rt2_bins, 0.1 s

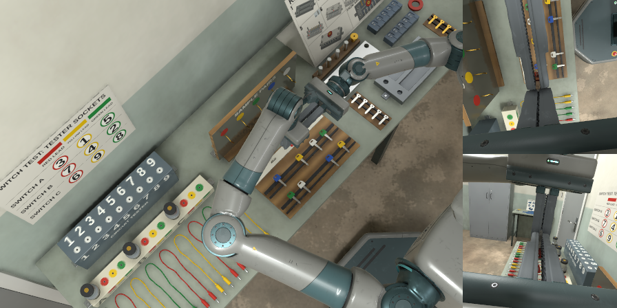R 568 48 352, 1 100 1, 100 -1 0, 6. L 568 75 321, 0 -2 -100, -100 1 0, 1. Base. Camera 185 508 1813, 30 -19 -94, -71 -70 -8

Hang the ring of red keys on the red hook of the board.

0 128 127 128 134 129 128 255 128 129 127 111 128 128 255 128 128 128
